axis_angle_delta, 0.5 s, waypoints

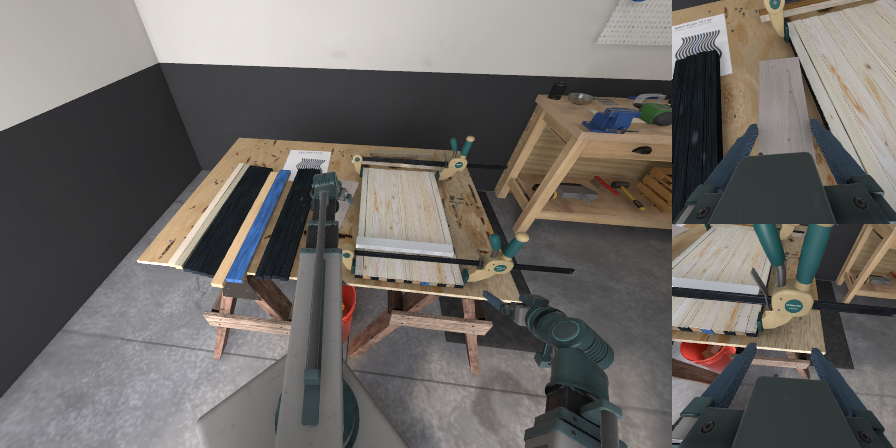R 585 89 91, 54 54 -64, 71 -70 0, 80. L 518 693 63, 53 38 -76, 57 -82 -1, 77. Camera 12 66 710, 44 57 -69, 79 -61 0

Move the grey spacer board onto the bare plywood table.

right position: 0.0 0.0 0.0; rotation: 0.84 -0.52 0.15 0.1
left position: -2.7 2.0 0.0; rotation: -0.01 -0.01 1.00 10.2; gripper: 6.4
